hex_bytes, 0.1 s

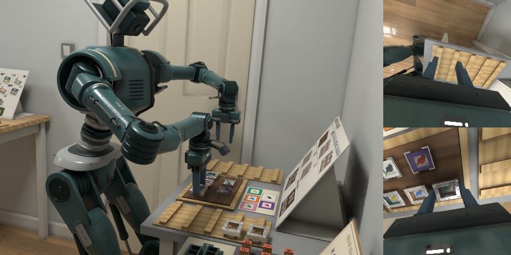R 52 443 1116, 5 100 2, -30 3 -95, 56. L 157 376 1474, 0 100 1, 96 0 -29, 43. Base. Camera 1282, 1 22 98, 100 -6 0

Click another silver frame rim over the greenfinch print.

8047FD8107D97D480691A8008008008008008009B9800800800
